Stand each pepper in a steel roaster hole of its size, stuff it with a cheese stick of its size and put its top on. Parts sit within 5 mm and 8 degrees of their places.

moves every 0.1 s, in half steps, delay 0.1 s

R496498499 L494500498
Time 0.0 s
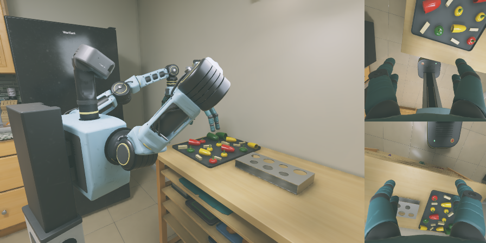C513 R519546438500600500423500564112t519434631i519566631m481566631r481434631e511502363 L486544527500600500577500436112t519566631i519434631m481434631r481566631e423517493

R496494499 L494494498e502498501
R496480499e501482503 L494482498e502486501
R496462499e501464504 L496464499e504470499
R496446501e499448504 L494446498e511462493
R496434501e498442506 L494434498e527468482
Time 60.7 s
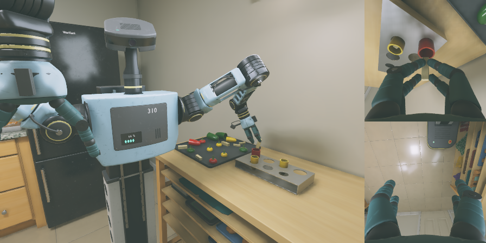C513 R447525318500600500585500553112t519434631i519566631m481566631r481434631e377482349 L597581489543588482537500593002t519511629i519493629m481486631r481514631e565493434

hold
L497506503499500496500
L494512504498500493500
L494520506496500492500
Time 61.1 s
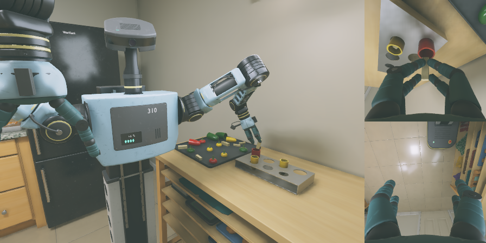C513 R447525318500600500585500553112t519434631i519566631m481566631r481434631e377482349 L597582489544588482537500593002t519511629i519493629m481486631r481514631e565494434

L494526506496500492500
L492530504
L492532504
L492530504499500497500
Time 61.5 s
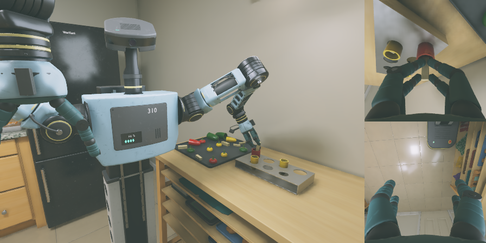C513 R447525319500600500585500553112t519434631i519566631m481566631r481434631e377482349 L596586490548586481537500593002t519511629i519493629m481486631r481514631e567494439

L492526504
L492522504
L495516502r500493498
L497512501t500502501i500496502m500503499r500496499
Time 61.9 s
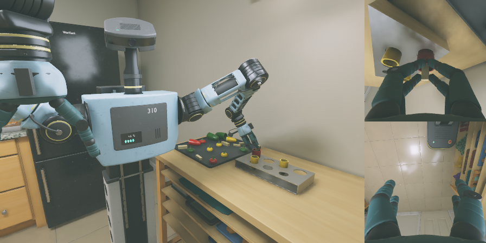C513 R447525319500600500585500553112t519434631i519566631m481566631r481434631e377482348 L595591490549585480537500593001t519511629i519494628m481486631r481514631e568496442

Lt500507502i500490503m500498500r500502500
Lt500510501i500486502m500494500r500506500
Lt500508501i500488502m500493500r500507500
Lr500506500
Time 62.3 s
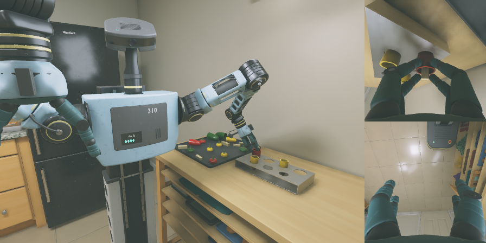C513 R447525319500600500585500553112t519434631i519566631m481566631r481434631e377482348 L595592490548585480537500593018t519518631i519484631m481482631r481517631e569497443

Lm500497500r500503500
hold
Li500499500
hold
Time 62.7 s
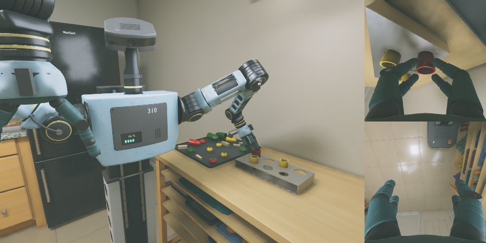C513 R447525319500600500585500553112t519434631i519566631m481566631r481434631e377482349 L595592490548585480537500593025t519521631i519479631m481478631r481521631e569497443

hold
hold
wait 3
L497488501
L497478501
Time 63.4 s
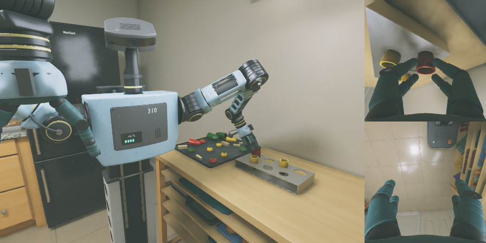C513 R447525319500600500585500553112t519434631i519566631m481566631r481434631e377482349 L595592490548585480537500593026t519521631i519479631m481478631r481521631e569497443

L492470506
L485470512501500503500t500499500i500501500m500501500r500499500
L468476525503502503500t500496498i500506498m500506498r500494498
L452484541506506506500t500497500i500503500m500503500r500497500
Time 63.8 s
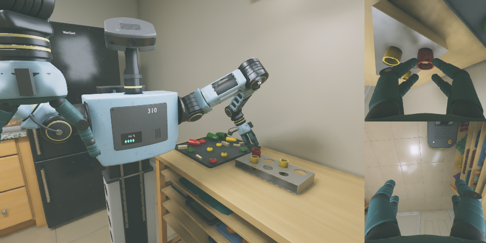C513 R447525318500600500585500553112t519434631i519566631m481566631r481434631e377482348 L595588491548585480537500593026t519521631i519479631m481478631r481521631e568495441

L431494559511514510500t500497499i500505499m500505499r500496499
L418498573518520517500t500502501i500499501m500499501r500501501
L409504580522526522500t500500501i500499501m500500501r500500501
L405506584523528525500
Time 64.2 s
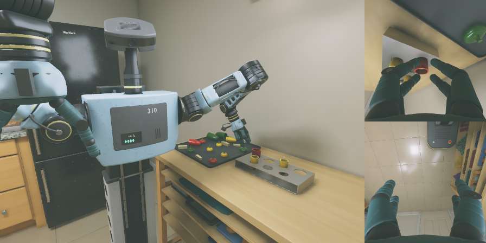C513 R447525319500600500585500553112t519434631i519566631m481566631r481434631e377482348 L584586500542589483544497590018t519518631i519483631m481483630r481518630e569498445

L405508584522530527500
L405510586522530529500
L405510586522530529500
L405510586520530528500
